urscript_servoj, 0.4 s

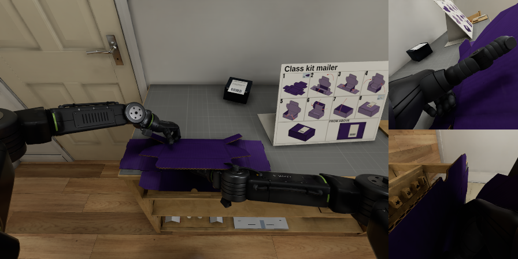R joints 59 34 -94 120 3 -50 9, 466 21 9, 75 -3 -66, 6 100 3, 59, tips 10 -9 102, 13 87 104, 5 36 62, -8 33 56, -18 32 50. L joints 85 47 -108 91 121 -32 -20, 530 121 24, -21 -26 -94, -67 74 -5, 13, tips 102 -1 27, 17 -26 76, 6 -26 78, -8 -26 76, -16 -27 69. Torso joints 676. Base. Head 6 46. Camera 131 9 527, 69 7 -72, 11 -99 0
servoj([1.0356, 0.5982, -1.6448, 2.0885, 0.0570, -0.8669, 0.1501]) # right
rq_move(70) # right
set_thumb([0.010, -0.009, 0.102]) # right
set_index([0.013, 0.087, 0.104]) # right
set_middle([0.005, 0.036, 0.062]) # right
set_ring([-0.008, 0.033, 0.056]) # right
set_little([-0.018, 0.032, 0.050]) # right
servoj([1.4919, 0.8217, -1.8857, 1.5799, 2.1065, -0.5656, -0.3539]) # left
rq_move(215) # left
set_thumb([0.102, -0.001, 0.027]) # left
set_index([0.017, -0.026, 0.076]) # left
set_middle([0.006, -0.026, 0.078]) # left
set_ring([-0.008, -0.026, 0.076]) # left
set_little([-0.016, -0.027, 0.069]) # left
set_torso([0.676])
set_base([0.000, 0.000, 0.0000])
set_head([0.1053, 0.8032])

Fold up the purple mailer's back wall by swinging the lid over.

servoj([1.0423, 0.5871, -1.6600, 2.0687, 0.0810, -0.8754, 0.1358]) # right
rq_move(115) # right
set_thumb([0.016, -0.007, 0.102]) # right
set_index([0.024, 0.075, 0.107]) # right
servoj([1.4837, 0.8235, -1.8914, 1.5871, 2.1014, -0.5526, -0.3516]) # left
rq_move(201) # left
set_thumb([0.103, -0.001, 0.027]) # left
set_index([0.017, -0.031, 0.083]) # left
set_middle([0.004, -0.029, 0.079]) # left
set_ring([-0.008, -0.026, 0.075]) # left
set_little([-0.013, -0.029, 0.070]) # left
set_torso([0.675])
